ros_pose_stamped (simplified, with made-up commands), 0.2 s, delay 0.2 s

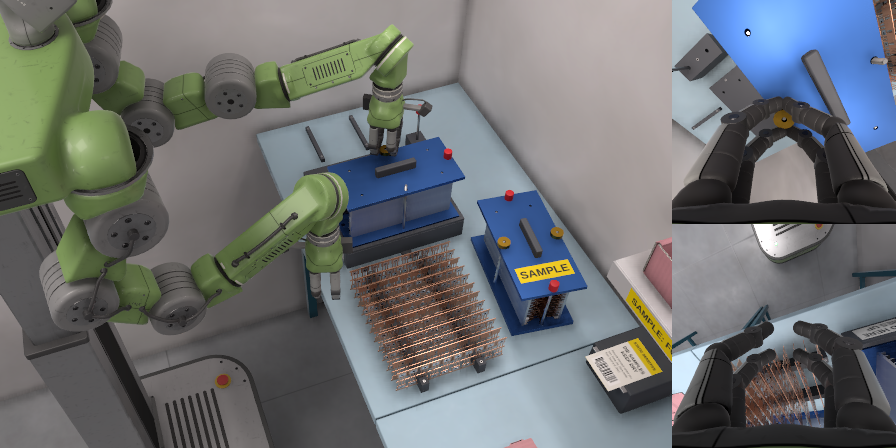R 393 -159 115, 0 -1 -100, 31 95 -1, 21, tips 18 -18 147, 18 18 146, -18 18 146, -18 -18 147. L 611 76 200, 0 0 -100, -57 -82 0, 0, tips 19 4 146, 18 -7 148, -18 -3 145, -18 8 147. Base. Camera 163 -972 1278, 20 62 -76, 94 -33 -3
right_pose: {position: {x: 0.3930, y: -0.1591, z: 0.1150}, orientation: {x: -0.157, y: -0.988, z: 0.005, w: 0.001}}
right_gripper: {position: 0.0207}
right_thumb: {thumb_x: 0.0184, thumb_y: -0.0184, thumb_z: 0.1466}
right_index: {index_x: 0.0184, index_y: 0.0183, index_z: 0.1464}
right_middle: {middle_x: -0.0184, middle_y: 0.0183, middle_z: 0.1464}
right_ring: {ring_x: -0.0184, ring_y: -0.0184, ring_z: 0.1468}
left_pose: {position: {x: 0.6109, y: 0.0763, z: 0.2003}, orientation: {x: -0.954, y: 0.299, z: 0.001, w: 0.001}}
left_gripper: {position: 0.0000}
left_thumb: {thumb_x: 0.0190, thumb_y: 0.0036, thumb_z: 0.1460}
left_index: {index_x: 0.0184, index_y: -0.0071, index_z: 0.1478}
left_middle: {middle_x: -0.0184, middle_y: -0.0026, middle_z: 0.1455}
left_ring: {ring_x: -0.0184, ring_y: 0.0079, ring_z: 0.1474}
base: {forward: 0.0000, left: 0.0000, turn_left: 0.000}

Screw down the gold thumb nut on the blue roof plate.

right_pose: {position: {x: 0.3929, y: -0.1592, z: 0.1151}, orientation: {x: -0.157, y: -0.988, z: 0.005, w: 0.001}}
right_gripper: {position: 0.0213}
right_thumb: {thumb_x: 0.0184, thumb_y: -0.0191, thumb_z: 0.1464}
right_index: {index_x: 0.0184, index_y: 0.0187, index_z: 0.1470}
right_middle: {middle_x: -0.0184, middle_y: 0.0187, middle_z: 0.1470}
right_ring: {ring_x: -0.0184, ring_y: -0.0188, ring_z: 0.1470}
left_pose: {position: {x: 0.6107, y: 0.0759, z: 0.2004}, orientation: {x: -1.000, y: -0.028, z: 0.002, w: 0.001}}
left_gripper: {position: 0.0111}
left_thumb: {thumb_x: 0.0189, thumb_y: 0.0138, thumb_z: 0.1470}
left_index: {index_x: 0.0184, index_y: -0.0130, index_z: 0.1467}
left_middle: {middle_x: -0.0184, middle_y: -0.0141, middle_z: 0.1463}
left_ring: {ring_x: -0.0184, ring_y: 0.0139, ring_z: 0.1467}
base: {forward: 0.0001, left: 0.0000, turn_left: 0.000}
